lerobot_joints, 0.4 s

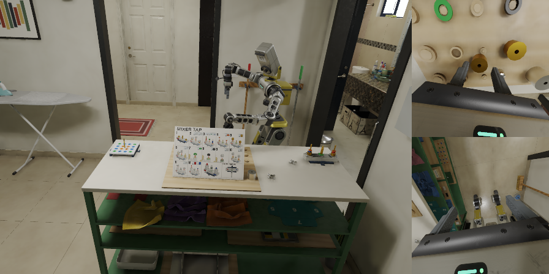R joints 108 13 -87 90 108 -97 79, 405 7 263, 0 0 -100, 0 -100 0, 110. L joints 49 60 -34 63 64 -97 60, 463 530 60, 0 0 -100, 93 -37 0, 51. Torso joints 443. Base. Camera 749 2144 927, -8 -89 -44, -100 7 3
{"right_j1.pos": 108.1, "right_j2.pos": 12.8, "right_j3.pos": -86.7, "right_j4.pos": 89.8, "right_j5.pos": 107.7, "right_j6.pos": -97.1, "right_j7.pos": 78.7, "right_grip.pos": 100, "left_j1.pos": 48.5, "left_j2.pos": 59.8, "left_j3.pos": -34.2, "left_j4.pos": 63.5, "left_j5.pos": 64.4, "left_j6.pos": -96.7, "left_j7.pos": 60.4, "left_grip.pos": 46, "t1.pos": 443.4, "forward.pos": 0.0, "left.pos": 0.0, "turn_left.pos": 0.0}

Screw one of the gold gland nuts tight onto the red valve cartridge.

{"right_j1.pos": 108.1, "right_j2.pos": 12.8, "right_j3.pos": -86.7, "right_j4.pos": 89.8, "right_j5.pos": 107.7, "right_j6.pos": -97.1, "right_j7.pos": 78.8, "right_grip.pos": 100, "left_j1.pos": 45.7, "left_j2.pos": 58.7, "left_j3.pos": -34.3, "left_j4.pos": 61.9, "left_j5.pos": 63.9, "left_j6.pos": -92.9, "left_j7.pos": 59.7, "left_grip.pos": 46, "t1.pos": 443.4, "forward.pos": 0.0, "left.pos": 0.0, "turn_left.pos": 0.0}
